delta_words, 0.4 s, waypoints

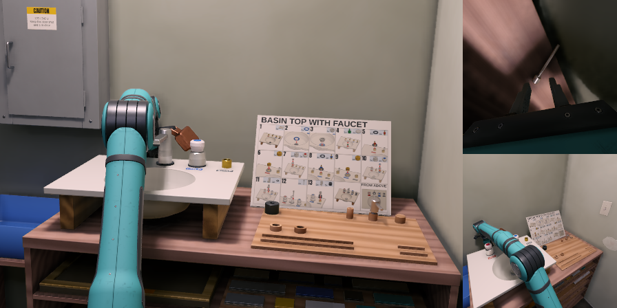R -235 464 1800, 19 98 0, 39 -7 92, 37. Base. Camera 1328, 1 21 98, 100 -3 0

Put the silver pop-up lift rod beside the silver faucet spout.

R left 1 down 28 near 2 B500500500
